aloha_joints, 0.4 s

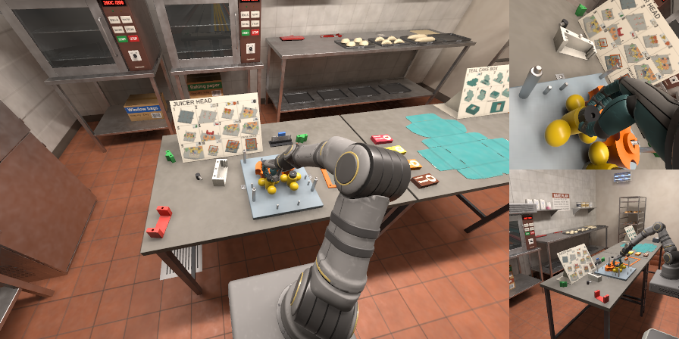R joints 39 30 32 109 24 18 -63, 529 -25 95, -1 -1 -100, 90 44 -1, 24, tips 12 19 104, 17 55 104, 3 56 105. Torso joints 591. Base. Head -12 47. Camera 17 142 714, 67 -14 -73, -20 -98 0
[0.689, 0.532, 0.558, 1.896, 0.423, 0.312, -1.095, 0.29, 0.012, 0.019, 0.104, 0.017, 0.055, 0.104, 0.003, 0.056, 0.105, 0.591, 0.000, 0.000, 0.000, -0.202, 0.819]

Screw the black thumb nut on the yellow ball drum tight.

[-0.197, 0.409, -0.288, 2.014, 0.422, 0.103, -0.294, 0.10, 0.015, 0.034, 0.101, 0.017, 0.050, 0.103, 0.004, 0.052, 0.104, 0.591, 0.000, 0.000, 0.000, -0.202, 0.819]
